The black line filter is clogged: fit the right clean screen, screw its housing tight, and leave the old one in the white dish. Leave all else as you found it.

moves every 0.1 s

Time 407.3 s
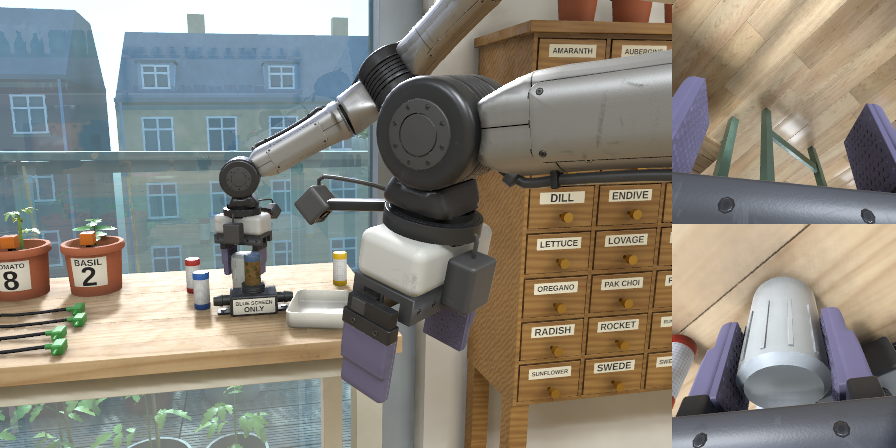C511 R454571502501600500595499469048e524483500 L510546349489598517569495572094e580488292

R500501500500500500500
hold
R500501500500500500512
hold
hold
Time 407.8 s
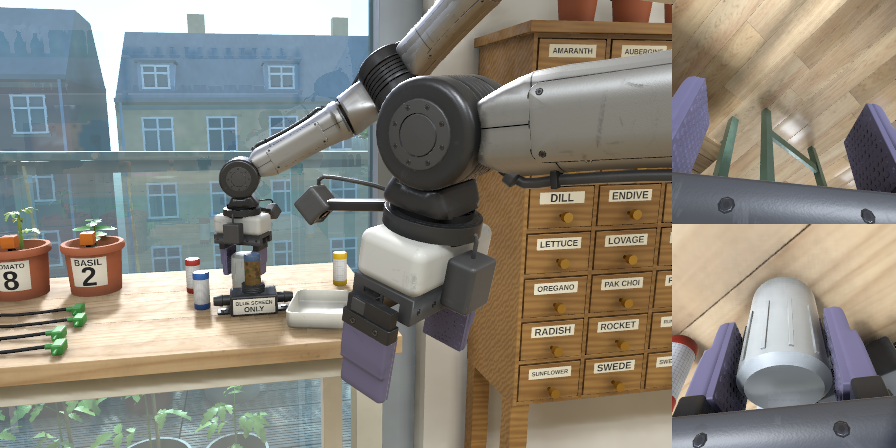C511 R454571502500600500595500469051e524483500 L510546349489598517569495572094e580488292

hold
R500497499500498500500
R500484500500490500500
R500470501500479500500
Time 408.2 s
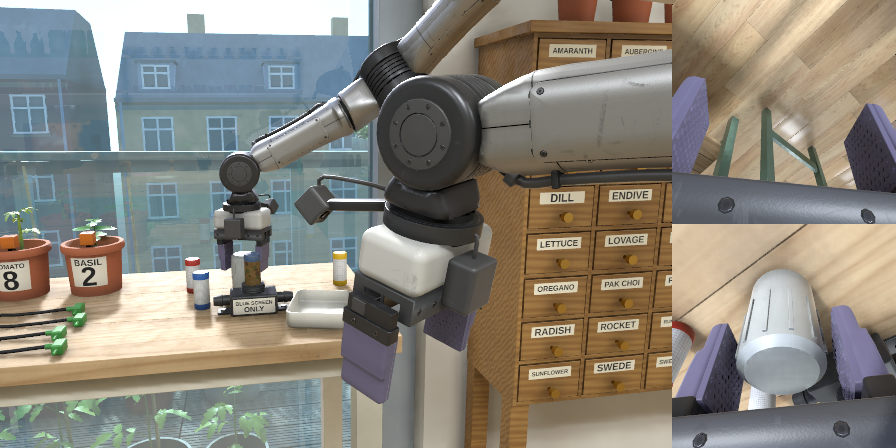C511 R454567502500600500598500479060e524482502 L510546349489598517569495572094e580488292

R500457500501469501500
R502453494503463503500
R507465482510461508500
R513482469516463514500
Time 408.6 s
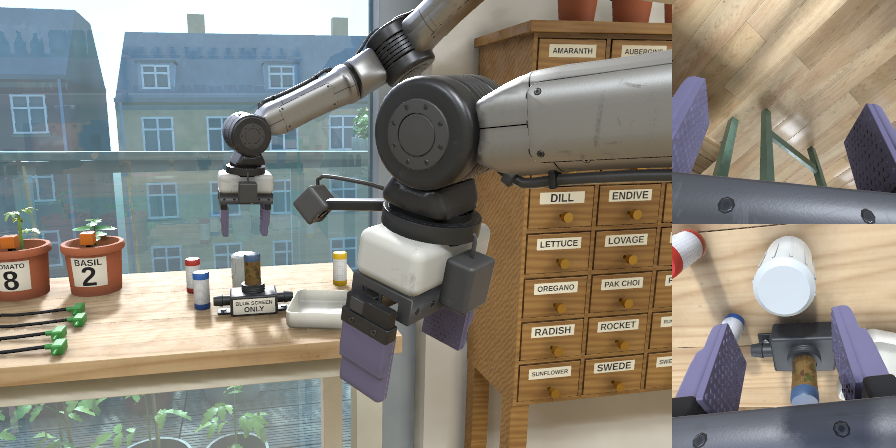C511 R455551499493599507596505526060e529469516 L510546349489598517569495572094e580488292

R517495460519466517500
R516499460521468517500
R515501462524471515500
R513505464525474514500
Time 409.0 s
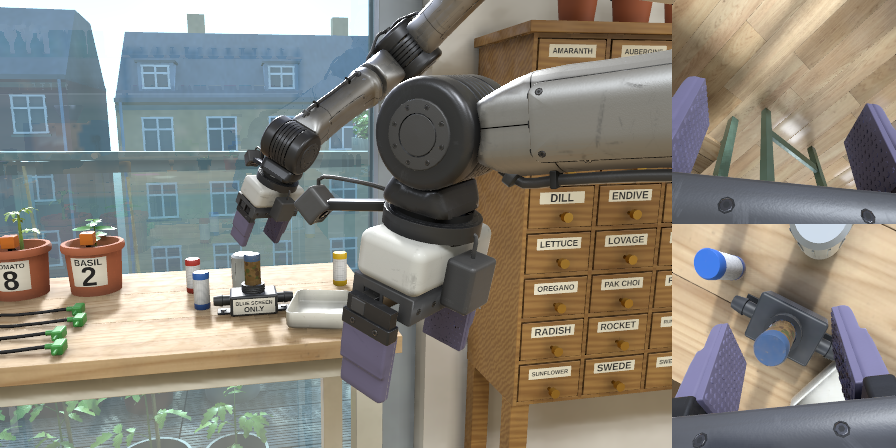C511 R462550482462588527570509570060e532469518 L510546349489598517569495572094e580488292

R502514477519481510500
R491522495511490505500
R486523506505496502500
R488519507
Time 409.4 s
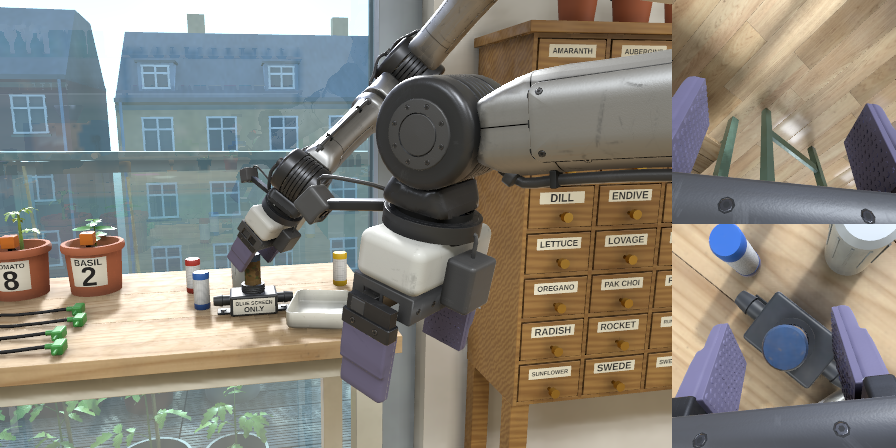C511 R460558477448578535555500583060e532479511 L510546349489598517569495572094e580488292

R493511505
hold
hold
hold
hold
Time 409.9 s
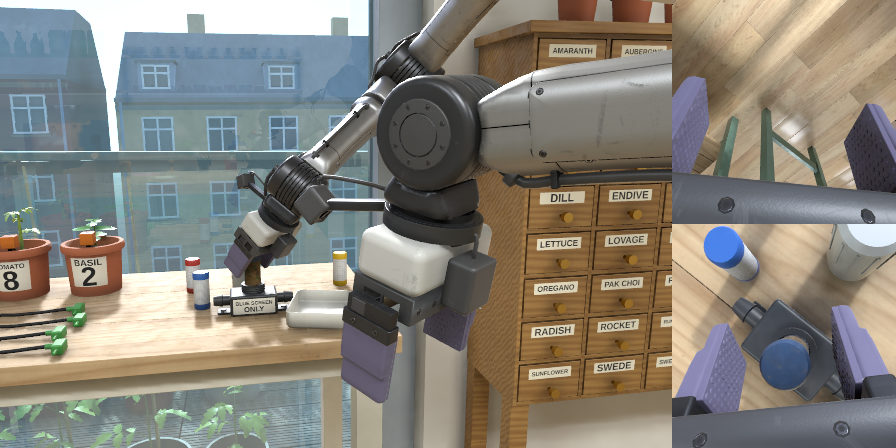C511 R458561478448578535555500583060e532480510 L510546349489598517569495572094e580488292

hold
R500500500500500500464
hold
hold
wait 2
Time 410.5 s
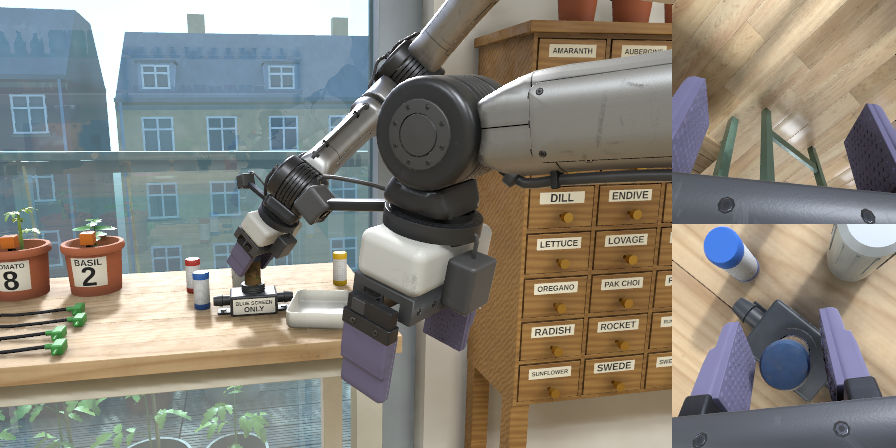C511 R458561478448578535555500583042e532480510 L510546349489598517569495572094e580488292

hold
hold
hold
hold
R500500500500500500495
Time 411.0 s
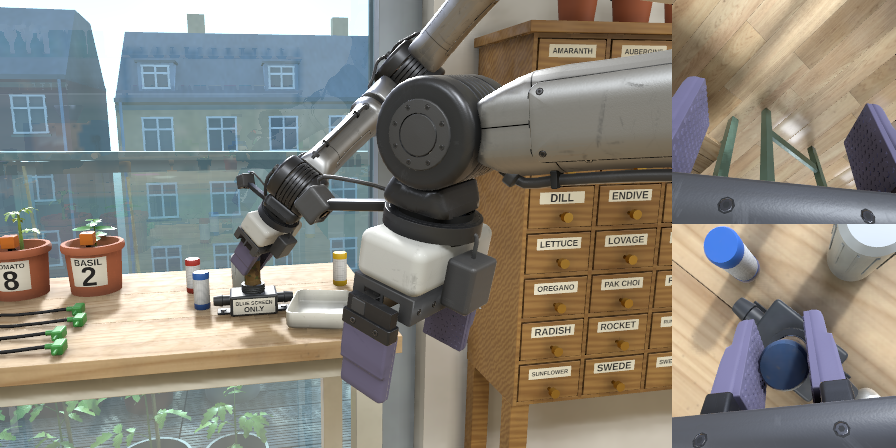C511 R458561478448578535555500583028e532480510 L510546349489598517569495572094e580488292

R501494500
R501483500
R509478498
R523482493
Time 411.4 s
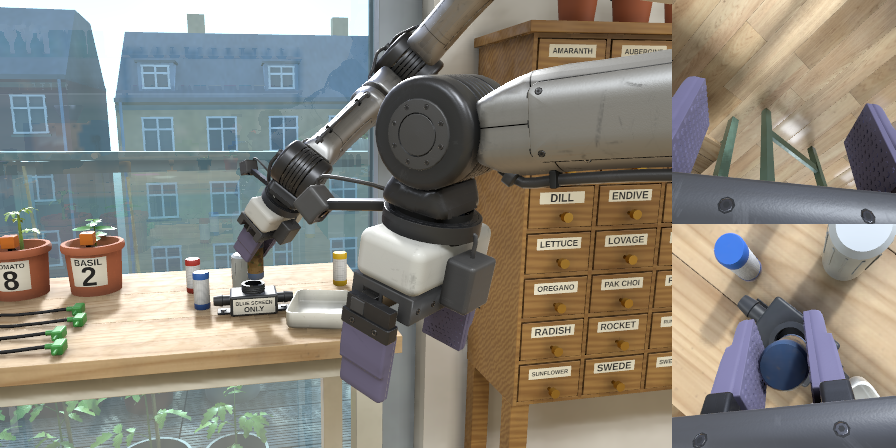C511 R460555478448578535555500583028e532476513 L510546349489598517569495572094e580488292

R536491489
R543498487
R545503488
R544507488
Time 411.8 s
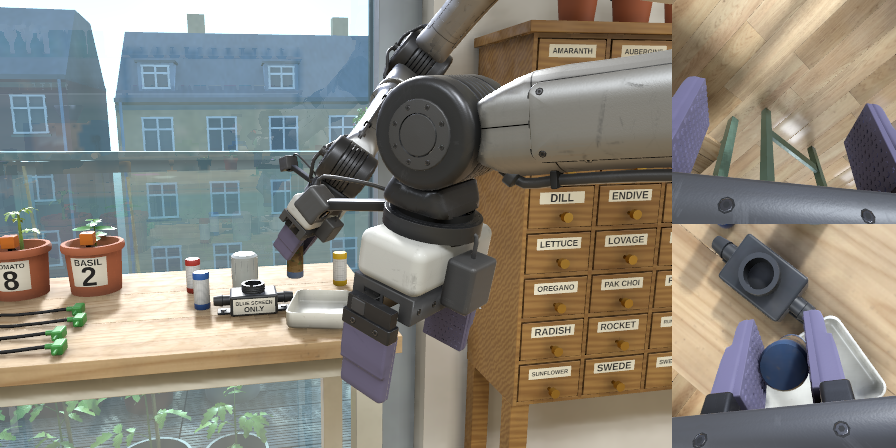C511 R480553472448578535555500583028e537474517 L510546349489598517569495572094e580488292

R534512490
R520516494
R508514498
R502507500
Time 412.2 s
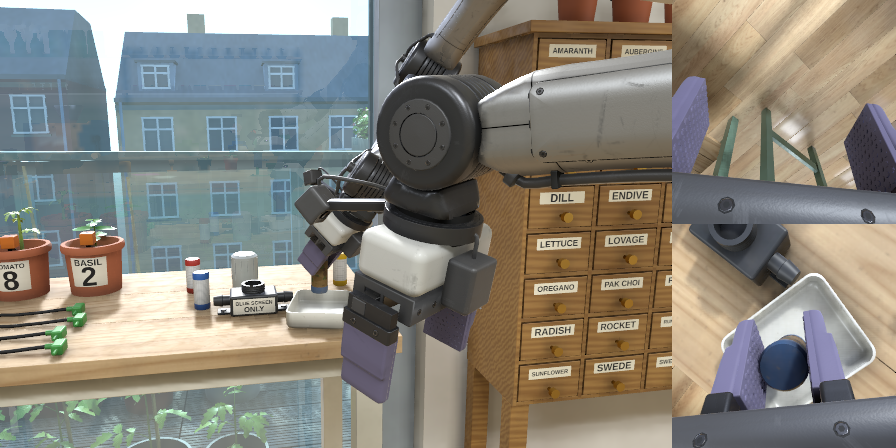C511 R487559470448578535555500583028e541479516 L510546349489598517569495572094e580488292

R500502500
hold
hold
R500512500
R500524500
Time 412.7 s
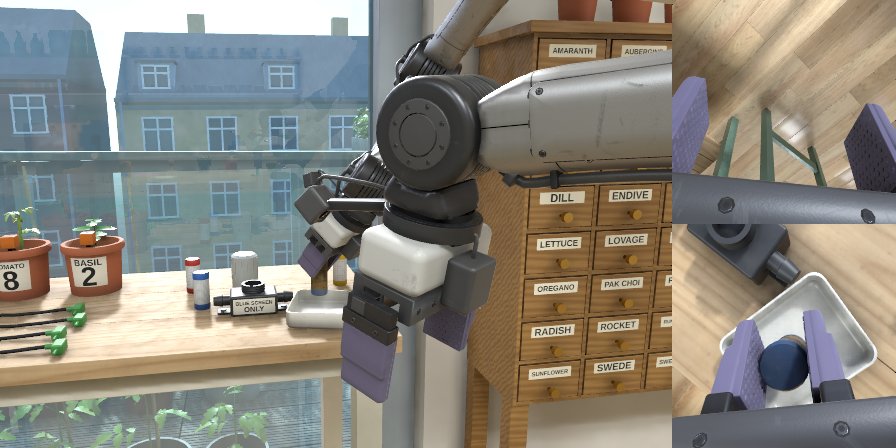C511 R487561470448578535555500583028e541480515 L510546349489598517569495572094e580488292

R501525499
R500517500
R500508501
hold
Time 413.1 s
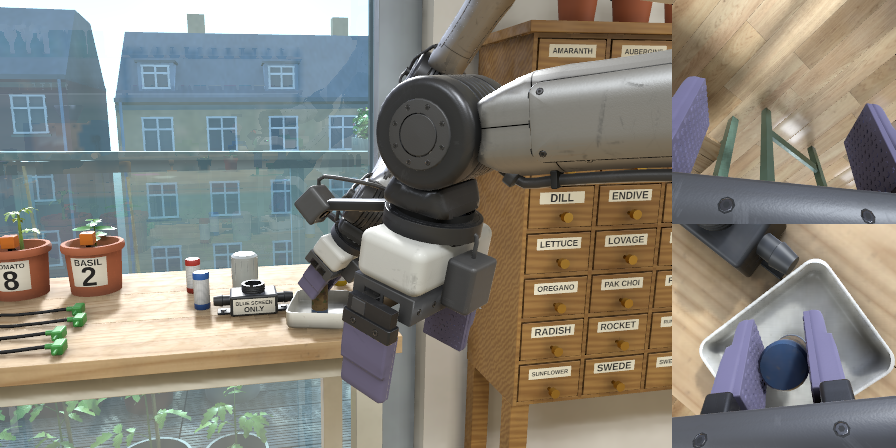C511 R487569470448578535555500583028e543484512 L510546349489598517569495572094e580488292

R500501500
hold
R500501500500500500524
hold
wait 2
